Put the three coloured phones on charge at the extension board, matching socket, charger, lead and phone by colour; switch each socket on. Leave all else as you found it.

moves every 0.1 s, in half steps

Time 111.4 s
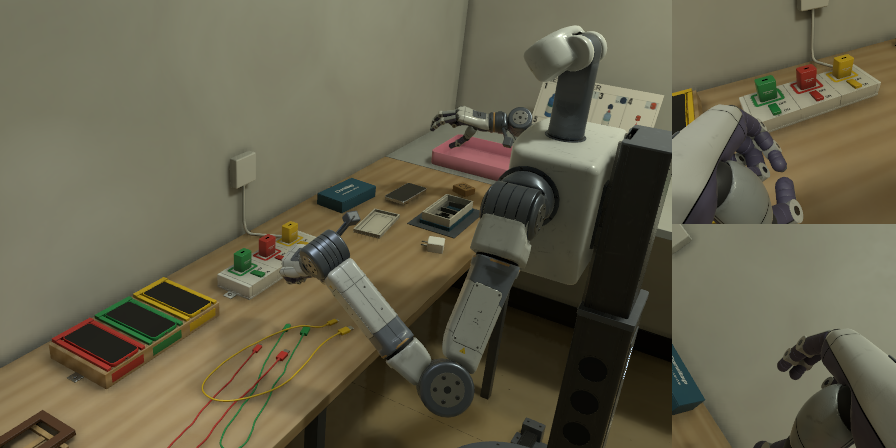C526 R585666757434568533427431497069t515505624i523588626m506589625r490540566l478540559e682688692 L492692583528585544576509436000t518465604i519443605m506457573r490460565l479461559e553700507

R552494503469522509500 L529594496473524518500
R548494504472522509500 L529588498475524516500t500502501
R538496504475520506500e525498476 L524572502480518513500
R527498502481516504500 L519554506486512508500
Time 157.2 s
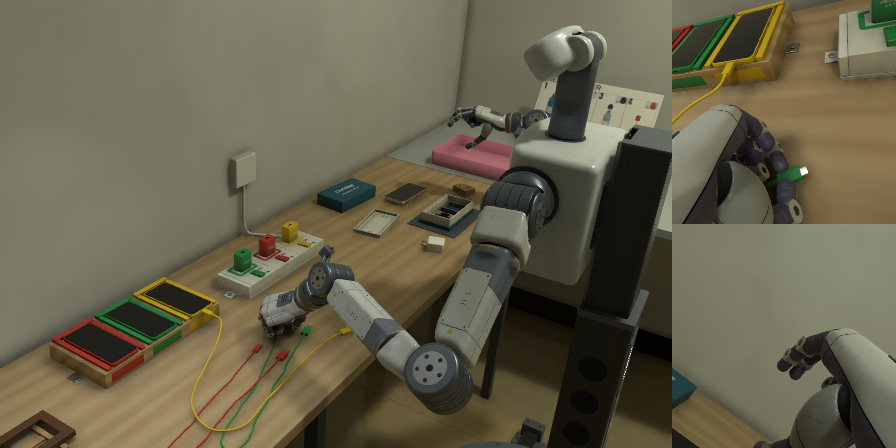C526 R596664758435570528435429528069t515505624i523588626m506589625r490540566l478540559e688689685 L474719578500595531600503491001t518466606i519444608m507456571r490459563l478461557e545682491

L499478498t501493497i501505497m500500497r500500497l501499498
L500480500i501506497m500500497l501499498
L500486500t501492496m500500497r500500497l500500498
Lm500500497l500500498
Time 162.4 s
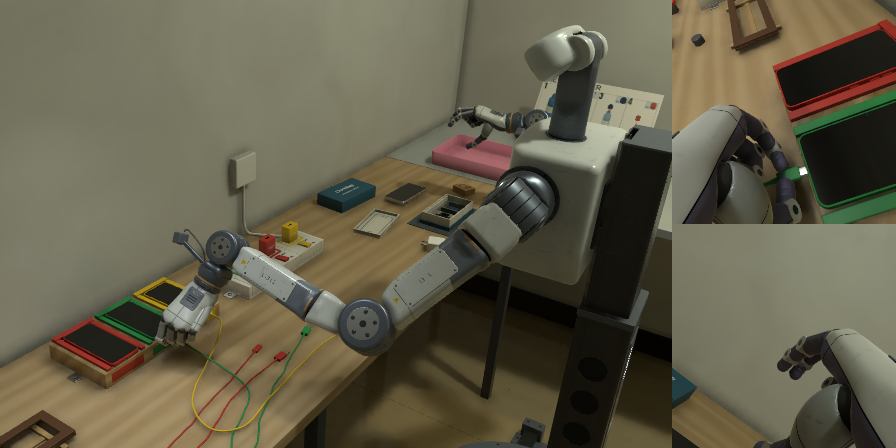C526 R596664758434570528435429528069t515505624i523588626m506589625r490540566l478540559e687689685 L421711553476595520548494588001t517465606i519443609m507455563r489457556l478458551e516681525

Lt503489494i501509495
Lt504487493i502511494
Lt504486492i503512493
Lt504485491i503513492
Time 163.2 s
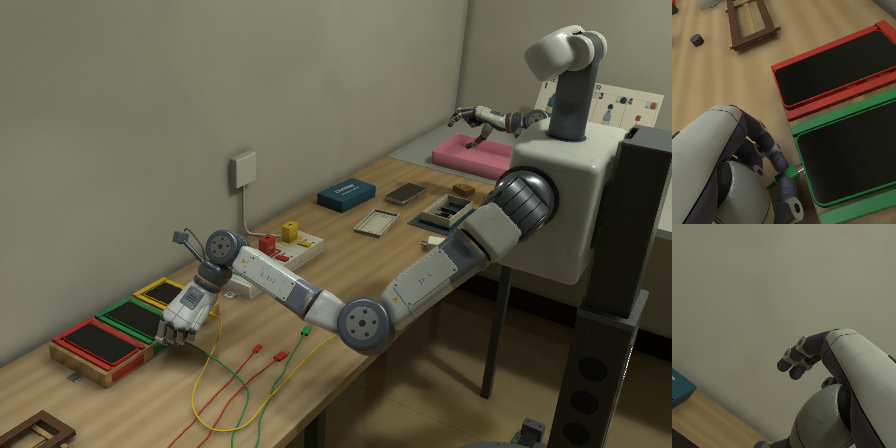C526 R596664758435570528435429528069t515505624i523588626m506589625r490540566l478540559e688689685 L421711553476595520548494587001t519465606i518442610m507455563r489457556l478458551e516681525

Lt502492496i502508495
Lt501493497i501507496
Li501508495
hold
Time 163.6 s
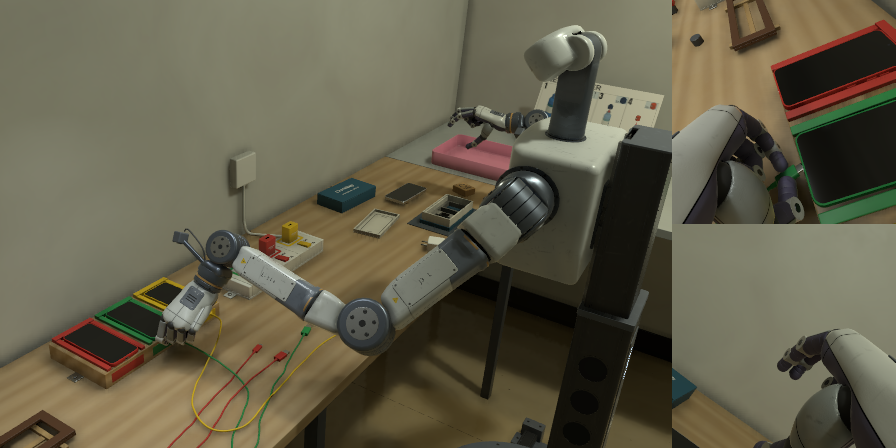C526 R596664758435570528435429528069t515505624i523588626m506589625r490540566l478540559e687689685 L421711553476595520548494587001t519465606i518443610m507455563r489457556l478458551e516681525

Li502507496
hold
L503500498
L506500495
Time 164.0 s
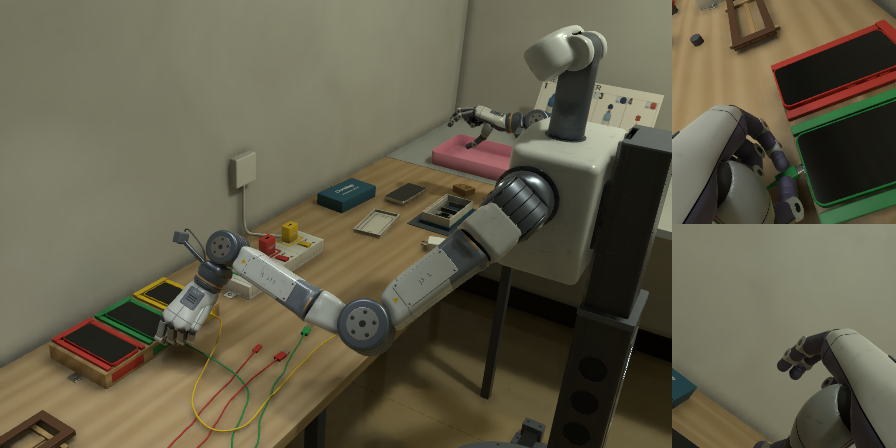C526 R596664758435570528435429528069t515505624i523588626m506589625r490540566l478540559e688689685 L421711553476595520548494587001t519464606i519442610m507455563r489457556l478458551e516681525

L506500495
hold
hold
Lt501494497i501508495
hold
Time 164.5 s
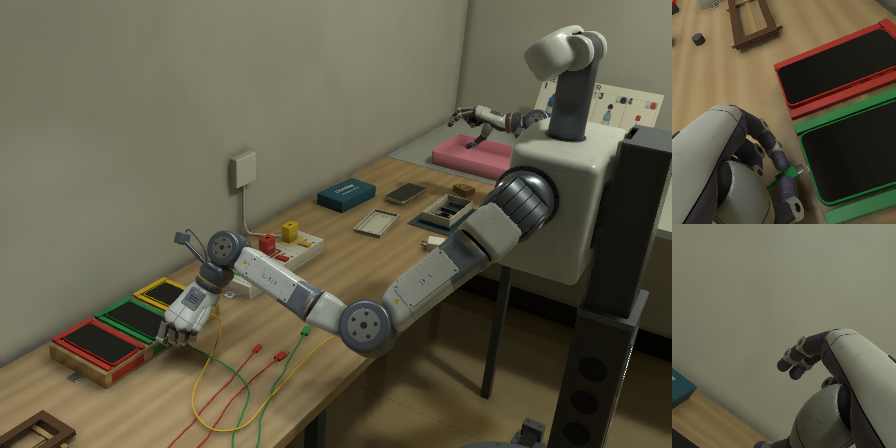C526 R596664758435570528435429528069t515505624i523588626m506589625r490540566l478540559e687689685 L422711553476595520548494587001t519464606i519443610m507455563r489457556l478458551e517682524

L500500500497502500500
L500500500493504498500
L500498500488506494500
L500496500484508492500
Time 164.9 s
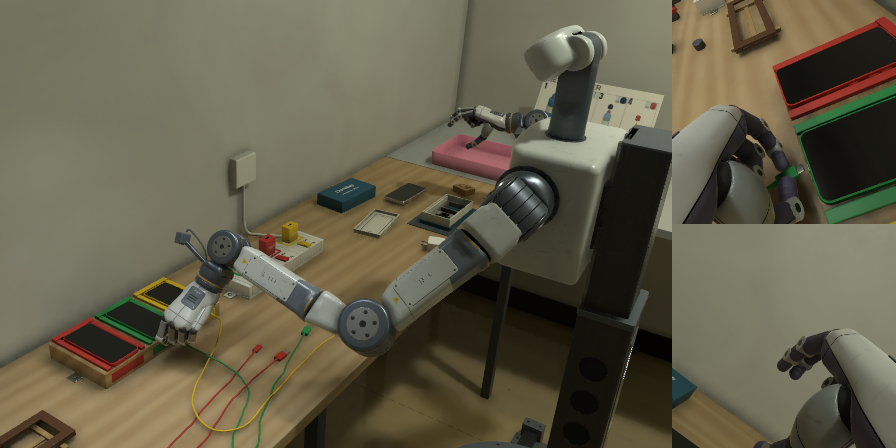C526 R596664758435570528435429528069t515505624i523588626m506589625r490540566l478540559e687689685 L422711553478596517550496587001t520465606i519443609m507455563r489457556l478458551e516681525

L500496503482510489500
L500498503479510488500
L498498501482510489500
L498498501487508492500
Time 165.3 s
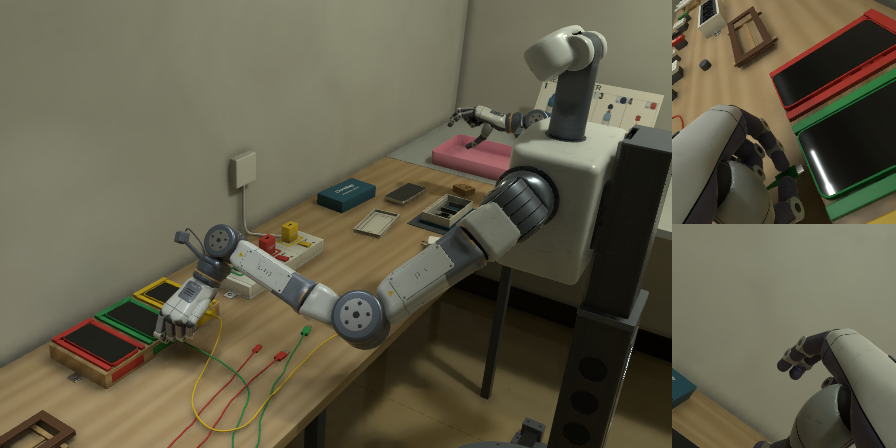C526 R596664758435570528435429528069t515505624i523588626m506589625r490540566l478540559e688689685 L422711552486599505556504583001t520465606i519443609m507455563r489457556l478458551e514678527

L498500501492504496500
hold
hold
hold
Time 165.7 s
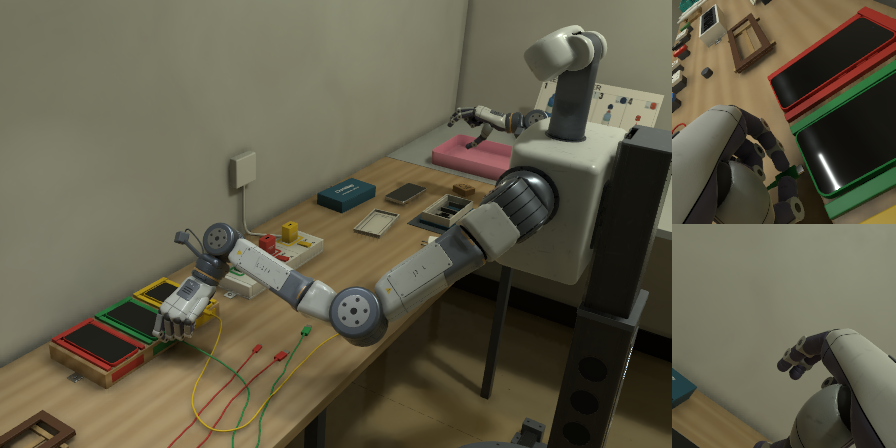C526 R596664758435570528435429528069t515505624i523588626m506589625r490540566l478540559e687689685 L422711552488599501557506582001t520465606i519443609m507455563r489457556l478458551e513678528

L498500501500502503500
L498500501496504505500
L498500501
L497500502
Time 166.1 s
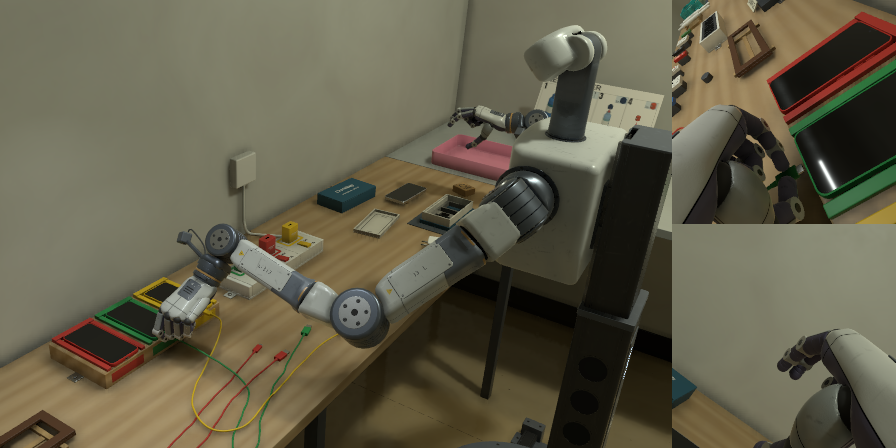C526 R596664758435570528435429528069t515505624i523588626m506589625r490540566l478540559e687689685 L422711553485599500559509581001t520465606i519443609m507455563r489457556l478458551e513678528

hold
hold
hold
L501498502496500498500
